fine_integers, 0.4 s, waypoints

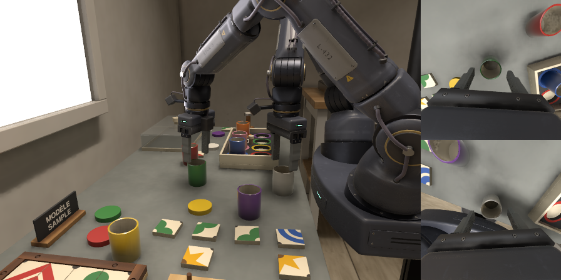R 263 15 92, 0 0 -100, 48 -88 0, 75. L 504 -14 94, 7 -3 -100, -41 -91 0, 74. Base. Camera 320 740 366, 18 -94 -29, -98 -18 -3
26307,1467,9239,-30408,-7767,22,7451,50356,-1395,9399,30524,-6474,1113,7395,0,0,0

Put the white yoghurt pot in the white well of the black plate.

26310,1391,5929,-30411,-7769,32,7450,50350,-1445,9337,30529,-6475,1110,7395,-18,-13,0
